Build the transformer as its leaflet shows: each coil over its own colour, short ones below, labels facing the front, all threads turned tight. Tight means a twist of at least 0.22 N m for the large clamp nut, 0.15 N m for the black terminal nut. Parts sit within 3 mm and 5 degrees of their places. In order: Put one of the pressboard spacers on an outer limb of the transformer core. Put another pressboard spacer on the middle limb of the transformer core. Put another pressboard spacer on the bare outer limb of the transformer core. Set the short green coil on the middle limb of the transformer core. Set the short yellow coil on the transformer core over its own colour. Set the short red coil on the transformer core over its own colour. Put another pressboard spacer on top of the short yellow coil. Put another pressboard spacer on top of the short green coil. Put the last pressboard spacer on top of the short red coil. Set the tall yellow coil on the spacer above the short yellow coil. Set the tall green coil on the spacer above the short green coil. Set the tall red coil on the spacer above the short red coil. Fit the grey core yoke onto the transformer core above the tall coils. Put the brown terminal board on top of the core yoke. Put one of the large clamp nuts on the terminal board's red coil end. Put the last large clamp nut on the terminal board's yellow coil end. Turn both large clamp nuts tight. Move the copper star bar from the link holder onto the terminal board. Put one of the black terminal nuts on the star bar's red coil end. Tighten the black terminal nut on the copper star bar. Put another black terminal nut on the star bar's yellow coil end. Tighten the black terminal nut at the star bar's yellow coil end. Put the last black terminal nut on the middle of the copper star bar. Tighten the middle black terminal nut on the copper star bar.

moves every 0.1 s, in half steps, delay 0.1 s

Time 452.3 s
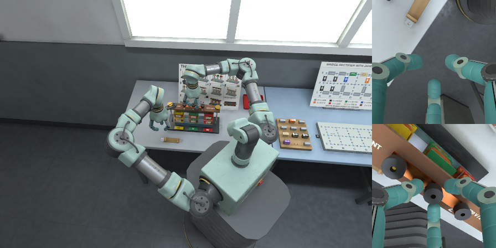C554 R507743463503600498599497516030t500477647i520511647m480511646e575686470 L462731415499600500586500448033t500525647i521488647m479488646e437665349

R499496497498370504500
R499498497499370502500
R499496497499370502500
R501496498499370502500
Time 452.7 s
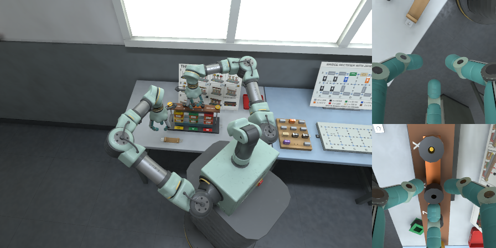C554 R506743463502600499555500584030t500477647i520511647m480511646e575683469 L462731415499600500586500448033t500525647i521488647m479488646e437665349

R499496497499370502500t500505500i496498500m503498500
R500496496499370502500m504498500
R500498496501378503500t500506500i496498500
R502498496501418503500t500506500i496497500m504498500
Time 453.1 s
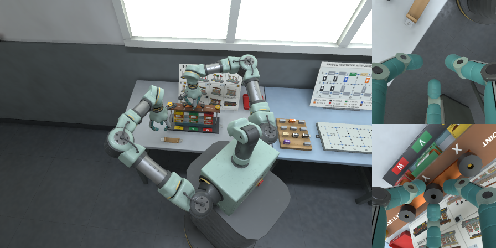C554 R506743463501600500474500597024t500480647i518510647m482510646e575680469 L462731415499600500586500448033t500525647i521488647m479488646e437665349

R501496498500470500500t500501500i496497500m504498500
R501496498500538500500t500504498i496498498m504498498
R500498500500592500500t500509495i490495494m510494494
R503498499500622500500t500511494i488494493m511493493
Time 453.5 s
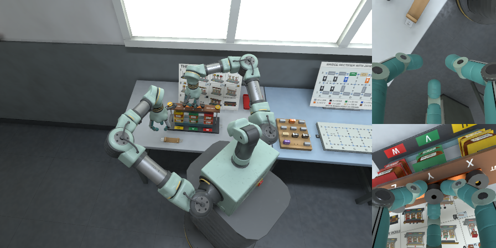C554 R506743462501600500449500586020t500482647i516508647m484510647e576679468 L462731415499600500586501448033t500525647i521488647m479488646e437665349

R503496499500632500500m511493494
R503496499502634501500t500511495i486495493m512492493
R503496497502634501500t500513494i484494491m513491492
R503496497502634501500i483494491m514490492
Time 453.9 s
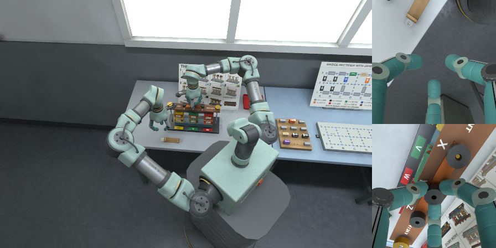C554 R506743463501600500528500596018t500483646i515507646m485510646e576682469 L462731415499600500586500448033t500525647i521488647m479488646e437665349

R503496497500634500500
R503496497500634500500
R504496495500634500500
R504496495500634500500
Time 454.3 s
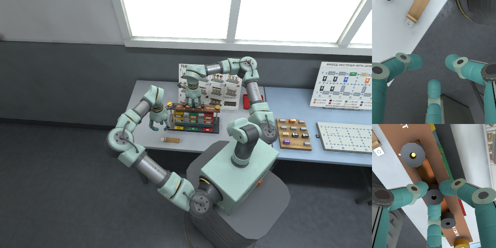C554 R506743463500600500591500542018t500483646i515507646m485509646e576685470 L462731415499600500586500448033t500525647i521488647m479488646e437665349

R504496495500634500500
R503496493500632500500i483495492m513490492
R503496493500632500500
R503496493500634500500e491528505
